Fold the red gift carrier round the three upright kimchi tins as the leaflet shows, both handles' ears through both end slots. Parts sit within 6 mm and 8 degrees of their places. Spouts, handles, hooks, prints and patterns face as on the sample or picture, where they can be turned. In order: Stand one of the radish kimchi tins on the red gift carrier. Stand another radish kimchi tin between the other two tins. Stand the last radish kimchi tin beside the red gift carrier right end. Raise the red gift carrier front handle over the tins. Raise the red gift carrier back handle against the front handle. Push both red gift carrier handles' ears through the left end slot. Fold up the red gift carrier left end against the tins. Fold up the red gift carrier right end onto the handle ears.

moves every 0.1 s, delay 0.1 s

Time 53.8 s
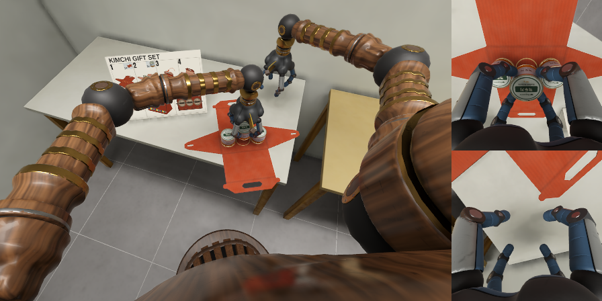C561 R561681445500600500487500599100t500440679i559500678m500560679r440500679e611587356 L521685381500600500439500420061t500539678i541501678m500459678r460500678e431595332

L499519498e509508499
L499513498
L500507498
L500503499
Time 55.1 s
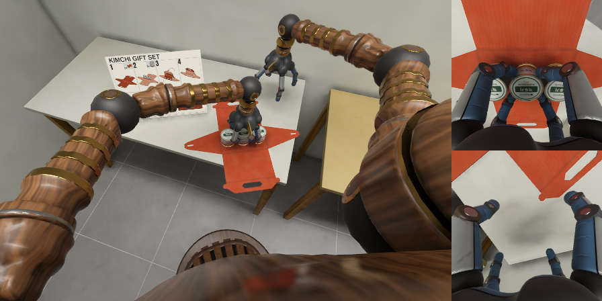C561 R561681445500600500487500599167t500406682i619500675m500593682r385500676e610587356 L521696381500600500439500420061t500539678i541500678m500459678r460500678e433599331

Rt500489498i516500489r484500489
Rt500493498i508500493r490500492
Rt500496499r492500494 Li469501486m500530487
Rt500500499r494500496 Lt500483492i478501492m500525489r526501488
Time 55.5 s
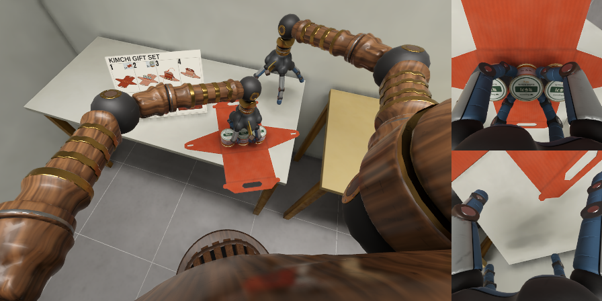C561 R561681445500600500487500599195t500390679i643500660m500609679r360500662e610587356 L521696381500600500439500420061t500539678i541500678m500459678r460500678e433599331

Rt500501500i503500497 Lt500489497i483501495m500520493r517501495
Ri503500497 Lt500512505i521501507m500494504r479501507
Ri503500497 Lt500539508i571500500m500463507r429500501
Rr498500498 Lt500563502i600499481m500439502r399499481
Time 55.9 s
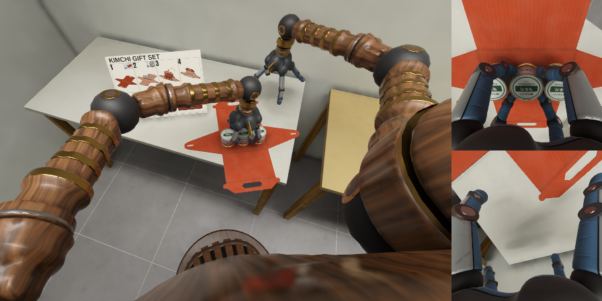C561 R561681445500600500487500599195t500390679i641500662m500609679r356500659e610587356 L521696381500600500439500420067t500544681i547501682m500457680r454501682e433599331

Ri503500497r498500498 Lt500552498m500441498
Ri506500494 Lt500531494i538499482m500461493r461499481
Li516500489r484500489
Rr497500497 Lt500508498i509500493r491500493
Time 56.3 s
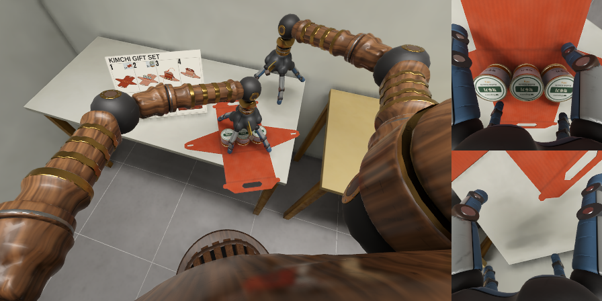C561 R561681445500600500487500599195t500390679i639500663m500609679r356500660e611587356 L521696381500600501439500420189t500604681i638500664m500395680r362500664e433599331

Lt500503499
Rt500504500m500498500r498500498 Lt500496499m500503500
R497499499t500509500m500492500 L500496499t500486499m500509500
R494499498t500512500m500489500 L500493499m500513500
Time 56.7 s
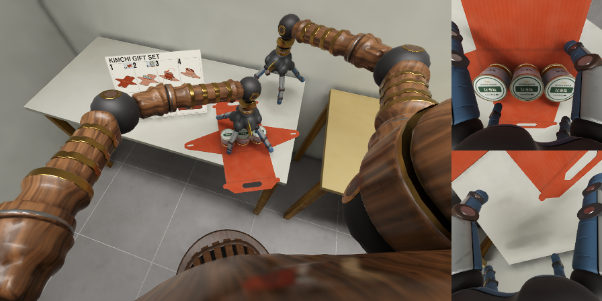C561 R560681445500600500487500599195t500392679i640500663m500608679r357500660e611587356 L521696381500600501439500420192t500605680i646500658m500393679r354500658e432599331

R490500497t500511500m500489500 L499487499t500491499m500512500
R486501497500500499500t500508500m500489500 L499482498t500495500m500512500
R482502497t500506500m500489500 L500479498500499500500t500496500m500512500
R481502497499500500500t500505500m500489500 L499480497500498500500t500496500m500512500e499490503
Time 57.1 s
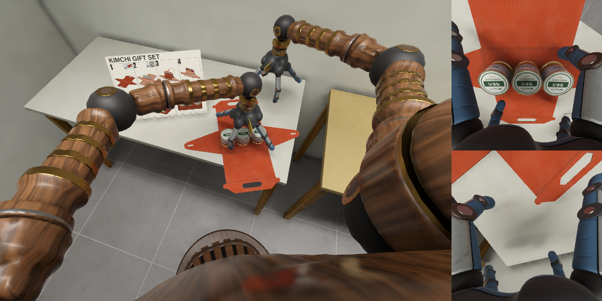C561 R556682445500600500487501599169t500406679i640500663m500594679r357500660e608587357 L521690381500600501440501420164t500592679i646500658m500408679r354500657e431597331

R480502497t500506500m500489500e483502508 L498484491500496500500t500494500m500512500e496490503
R481502497t500507500m500489500 L498488484501494500500t500493500m500512500e494496501
R481502497t500507500m500489500 L497493476501493500500t500492500m500512500e489502498
R480502497499500500500t500508500m500489500 L497498470501493500500t500492500m500512500e488505497
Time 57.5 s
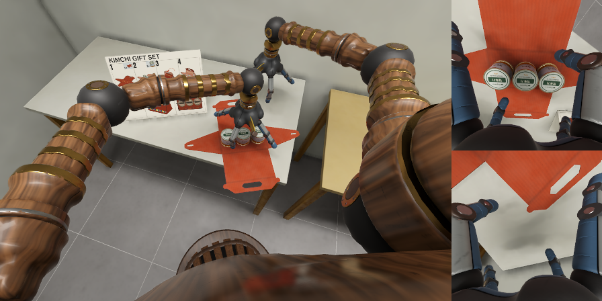C561 R547684444500600498487502599148t500413679i640500663m500581679r357500660e604588359 L520684376500600502445502416143t500585679i646500658m500423679r354500657e428593332

R481502497t500508500m500489500 L496501469501493500500t500492500m500512500e489506497
R481502497t500508500m500489500 L496501468500492500500t500492500m500512500e491507497
R481503496500500499500t500508500m500488500 L496501468500492500500t500492500m500512500e490507496
R480502497499500499500t500508500m500488500 L497501467501493500500t500492500m500512500e491507496
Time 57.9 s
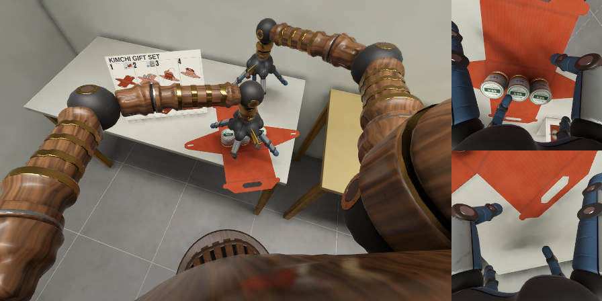C561 R541685443500600497487503599128t500422679i640500663m500569679r357500660e599589361 L519685365500600503455503411122t500577679i646500658m500435679r354500657e422595331

R480502497t500508500m500488500 L496502468501493500500t500489500m500512500e491507496
R481503497t500511500m500487500 L496502468500492500500t500488500m500512500e492508496
R483504497t500512500m500487500 L496501467500492500500t500488500m500512496e493508496
R486505497499500500500t500512500m500487495 L496501468501493500500t500488500m500512492e493509495
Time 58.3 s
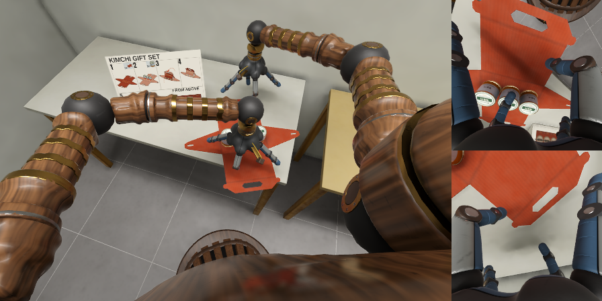C561 R532687443501600496487504599104t500432679i640500663m500556679r357500660e592590364 L518686351500600505465504406096t500564679i646500658m500449679r354500657e418598329

R491507497t500512500m500487490 L496501468501493500500t500488500m500511489e494509495
R495510498t500512500m500488488 L497502468500492500500t500488499m500506493e496509496
R498511499t500513497m500495493 L497502468500492499500t500488493m500504493e495511495
R499512499499500500500t500513492m500496493 L496501468501493500500t500488489m500504494e495510495
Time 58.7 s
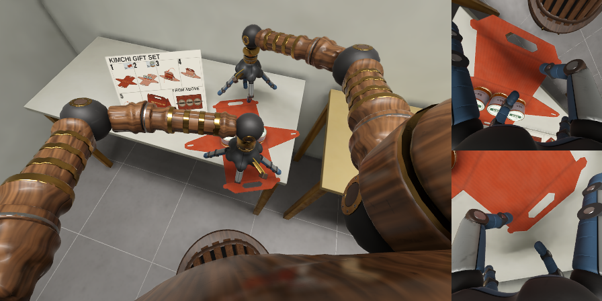C561 R528691442501600495487505599068t500449679i640500663m500537669r357500660e588592365 L517687336499600506478506403065t500548678i646500658m500463668r354500657e415602327

R500512499t500512489m500497495 L496501468501493500500t500489488e497510495
R499512498t500509489 L497503470501492500500t500495494e498511495
R500512499500500500500t500504494 L497507475501492500500t500497495e498512495
R499512499t500503496 L498511482501493499500
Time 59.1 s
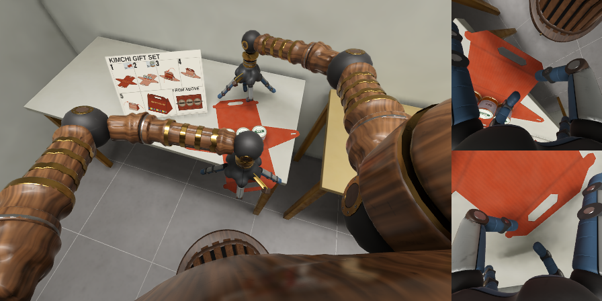C561 R528696442501600494487506599052t500463668i640500663m500534663r357500660e586595365 L515688325499600508488508401049t500536666i646500658m500466663r354500657e413607325

R499512498t500501498 L499516490501493499500t500498498m500501499
R499511498499500500500t500502500i506500495m500498499 L499519495501492500500t500499502i498500502m500505497r502500502
R500508499i503500497m500493496r499500499 L499521498501492500500t500499500i500500499m499500500r501500500
R500506499t500500499i505500495m501500500r497500497 L499520499501493499500t500500498m500499501e500512493
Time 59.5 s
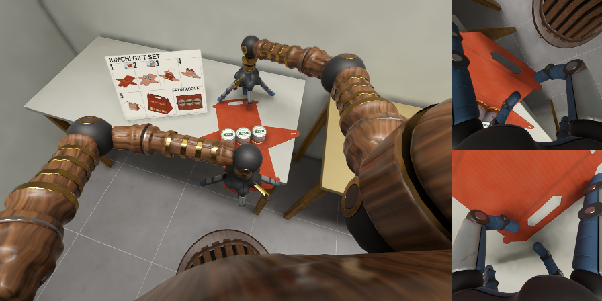C561 R528702442501600492487508599048t500466665i642500661m500533663r357500660e583599365 L515695320498600510502510400046t500534665i645500658m500469661r354500658e413613322

R500504499500500499500i503500497m500502501r496500496 L499519498501493499500i501500499r499500499e499510494
R499503499t500500498 L499515499501494499500i505500496r495500496
R499503498 L499512499501496499500i505500496r495500496
R499503498 L499509499501497500500i503500497
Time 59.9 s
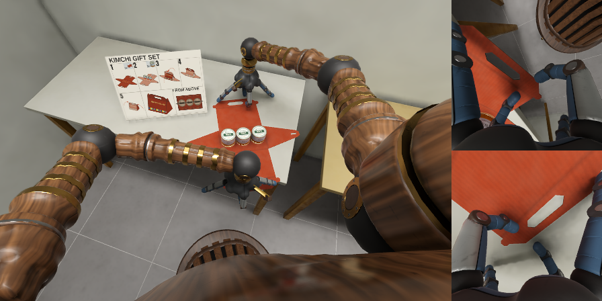C561 R528705443502600492487508599048t500466664i646500658m500533663r358500661e580600365 L515703320499599511511511401047t500534663i643500660m500467663r357500660e413618319

R500502499500500500500 L500506499
R500501499 L500504499
R500502498 L500503498i503500497
Rm500501501 L500502499
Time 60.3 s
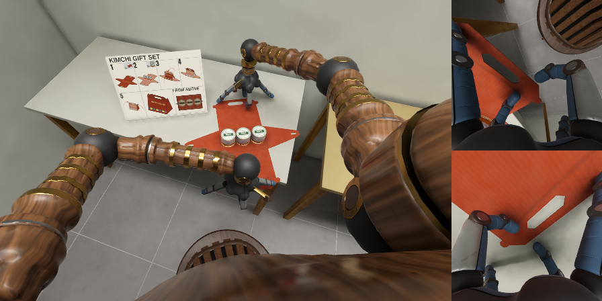C561 R528706443502600492487508599047t500466663i646500657m500533662r358500661e580601365 L515706320498599511513511402047t500534663i643500660m500467663r355500659e414620318

hold
R500501498
Rm500502502
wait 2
Rm500503503
R500500497 L499499500
R500499494 L499499502
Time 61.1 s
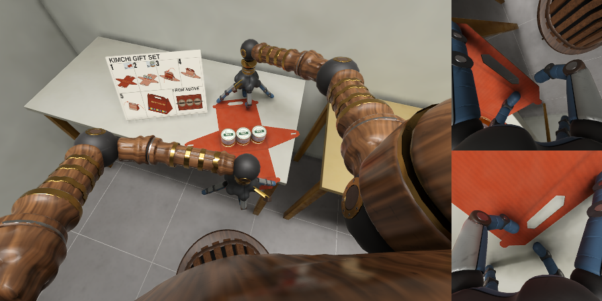C561 R528706443501600492487508599047t500466663i646500657m500533662r358500661e580601365 L515707320498599511513511402047t500534663i644500660m500467663r355500659e414621318

R501499492 L499499503
R501500491m500502503 L499499504
R500500491 L499499505
R500500492 L499499504
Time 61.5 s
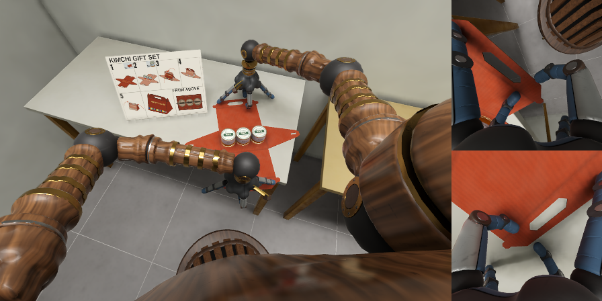C561 R528706441502600492487508599049t500466663i646500657m500535663r358500661e583601364 L515706322498599511513511402047t500534663i644500660m500467663r355500659e414620318

R500501493 L499500503
R500501494m500500501 L499500503t500499500
R500501495m500498500 L499498502
R500500496m501496499 L499496501e498496502
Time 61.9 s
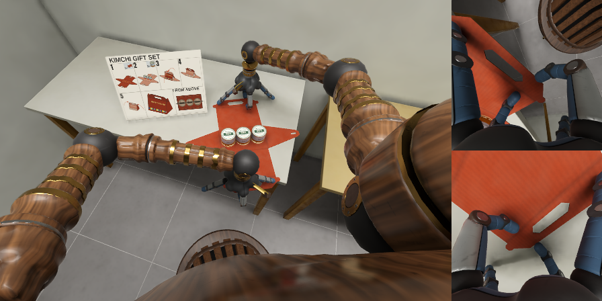C561 R528705439501600493487507599052t500466663i646500657m500538665r358500661e585601363 L514706324498599511513511402049t500536663i644500660m500467663r355500659e413620318

R500496496 L499493501t500497499e498494503
R499492496m501494498 L499490501t500496499e498494503
R499486497499500500500m500493497 L499486501e498494503
R499481496498500500500t500500501m501492496e497490504 L499482501t500495498e498492504
